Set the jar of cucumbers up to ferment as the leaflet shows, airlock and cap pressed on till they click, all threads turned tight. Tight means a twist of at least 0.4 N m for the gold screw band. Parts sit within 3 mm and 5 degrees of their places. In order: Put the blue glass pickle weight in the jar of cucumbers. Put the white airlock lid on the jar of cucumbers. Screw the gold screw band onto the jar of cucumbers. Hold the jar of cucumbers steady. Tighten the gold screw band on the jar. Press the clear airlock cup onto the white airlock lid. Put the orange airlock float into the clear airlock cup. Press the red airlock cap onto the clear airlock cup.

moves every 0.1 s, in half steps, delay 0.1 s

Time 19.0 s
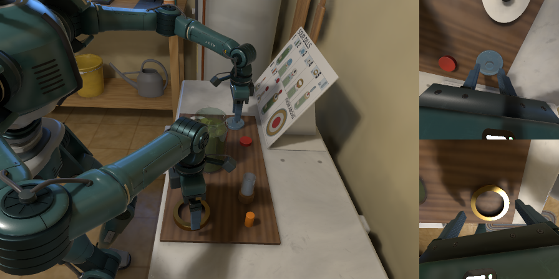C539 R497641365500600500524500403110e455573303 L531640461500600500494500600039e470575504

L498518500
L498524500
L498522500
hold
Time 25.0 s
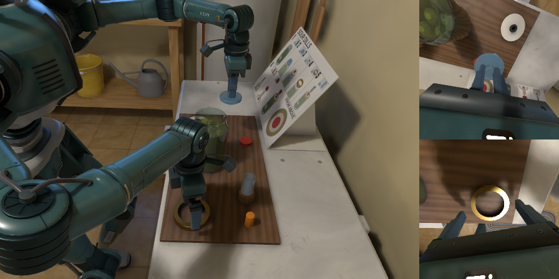C539 R497641365500600500524500403110e455573303 L522606443500600500494500600019e472561498

L463446419
L459466411
L459482413
L461494419
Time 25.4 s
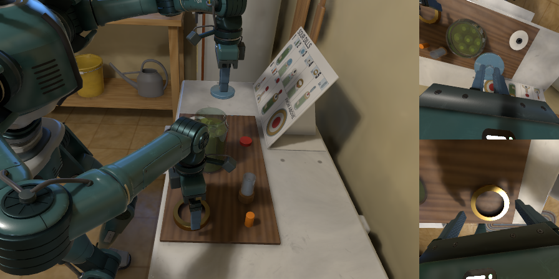C539 R497641365500600500524500403110e455573303 L514595426500600500494500600019e475555488

L471504438
L481514463
L491514485
L498508496
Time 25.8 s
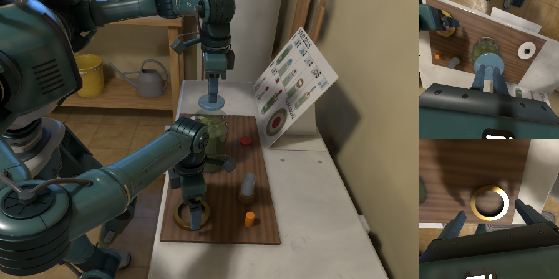C539 R497641365500600500524500403110e455573303 L508595413500600500494500600019e476555480

hold
L500500500
hold
L502508498
L504522494
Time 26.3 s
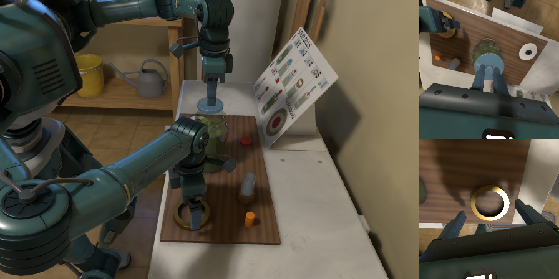C539 R497641365500600500524500403110e455573303 L507596412500600500494500600019e476555480

L503534492
L502536496
L500534498
L500534500
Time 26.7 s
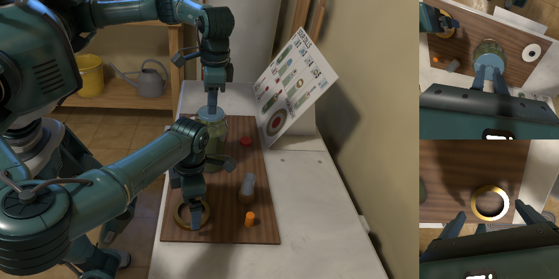C539 R497641365500600500524500403110e455573303 L508602411500600500494500600019e477558479

L500534500
L500532500e500506502
L500524500500500500510e500502502
Le500506502
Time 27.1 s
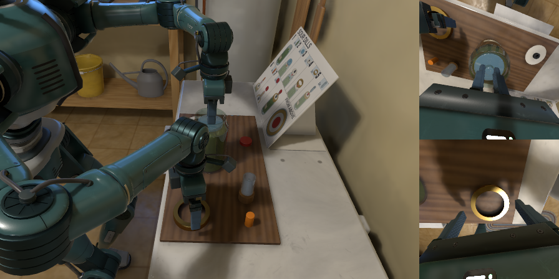C539 R497641365500600500524500403110e455574303 L508610411500600500494500600019e477561479

L498502500
hold
hold
hold
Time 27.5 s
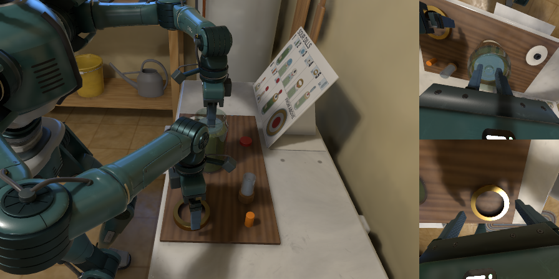C539 R497641365500600500524500403110e455573303 L508611411500600500494500600029e477562479

L500478500
L500456506500498500500
L495446535500488500500
L488452569500474500514
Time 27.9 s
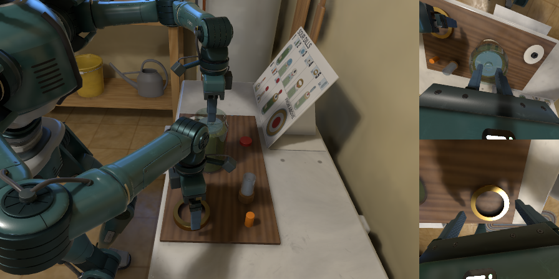C539 R497641365500600500524500403110e455573303 L508605412500600500492500600029e477560480

L484468594500464500500
L480490602500460500500
L478522600500456500500
L477550592500454502500
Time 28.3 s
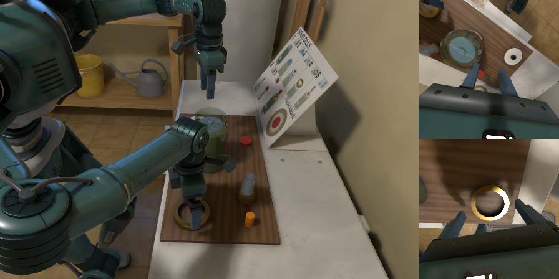C539 R497641365500600500524500403110e455573303 L504600432501600500466501594043e473557497

L480574578500456502500
L483588562500460500500
L484596553500462500500e470534547
L484596549502462502500
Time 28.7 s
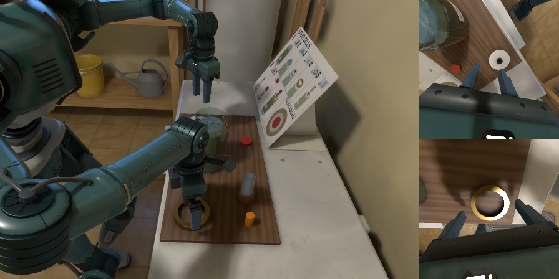C539 R497641365500600500524500403110e455573303 L500617448500600499438501578043e465565513

L486590545500464500500
L487582537500468500500
L490564527500480500500
L495544512
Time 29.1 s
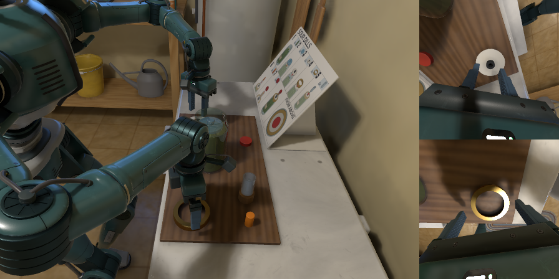C539 R497641365500600500524500403110e455574303 L498636457500600500420500560043e459572520

L498524504
hold
hold
hold
L504510502
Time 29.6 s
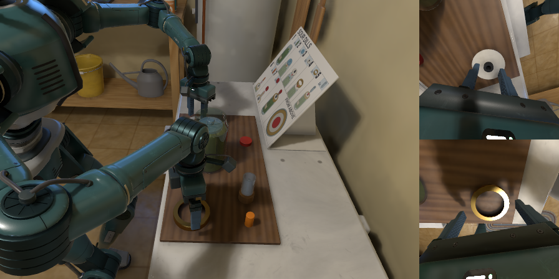C539 R497641365500600500524500403110e455574303 L497640458500600500420500559043e458575521

L504522504
L502528504
L502524502
hold
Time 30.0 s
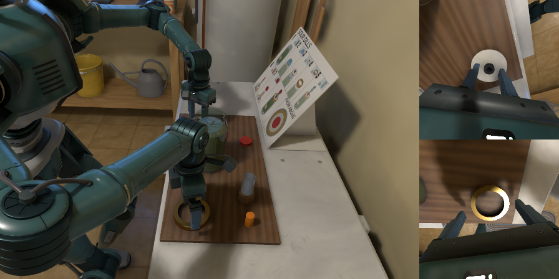C539 R497641365500600500524500403110e455574303 L498644459500600500420500559043e458577521

L500504500
L500500500500500500460
L500500500500500500460
L500500500500500500461
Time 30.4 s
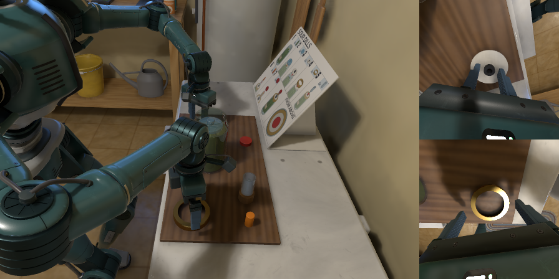C539 R497641365500600500524500403110e455574303 L498645459500600500420500559035e458577521

hold
hold
hold
L500498500
L500482498
